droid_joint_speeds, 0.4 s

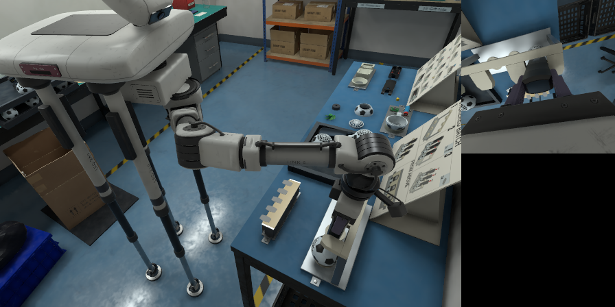R joints 63 111 -95 70 113 -98 22, 762 -268 1032, -10 3 -99, -26 -97 0, 49. Torso joints 621. Base. Camera 689 -716 1631, -29 69 -66, 95 31 -10

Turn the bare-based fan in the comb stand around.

[-0.18, -0.04, -0.06, -0.29, 0.00, -0.17, -0.11, 0.40, 0.000, 0.000, 0.000, 0.000]
